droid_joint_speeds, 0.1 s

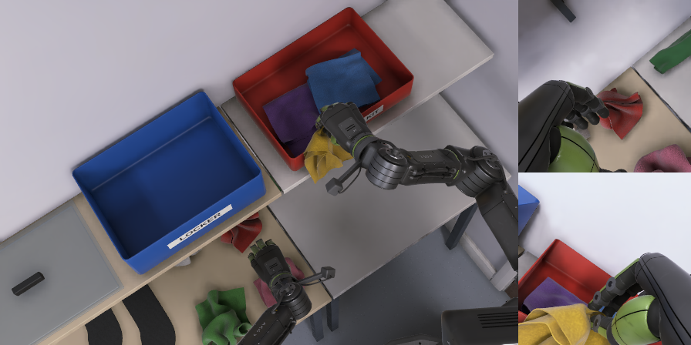R joints 85 13 -47 94 21 -98 47, 607 -54 510, 50 -1 -87, 87 -2 50, 0, tips 16 37 125, 25 51 126, 5 51 127, -13 47 121, -27 49 109. L joints 89 52 -111 120 26 -59 88, 509 174 171, 21 -2 -98, -97 10 -21, 63, tips 15 -8 124, 21 -85 125, 4 -85 125, -13 -86 121, -28 -88 109. Torso joints 468. Base. Camera 50 321 1932, 36 -13 -92, -55 -83 -10

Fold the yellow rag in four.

[0.13, -0.09, 0.01, -0.57, 0.22, 0.19, -0.17, 1.00, 0.000, 0.000, 0.000, 0.000, 0.000, 0.000, 0.000, 0.000, 0.000, 0.000, 0.000, 0.000, 0.000, 0.000, 0.000, 0.00, 0.00, 0.00, 0.00, 0.00, 0.00, 0.00, 0.35, 0.000, 0.000, 0.000, 0.000, 0.000, 0.000, 0.000, 0.000, 0.000, 0.000, 0.000, 0.000, 0.000, 0.000, 0.000, -0.001, 0.000, 0.000, 0.00]
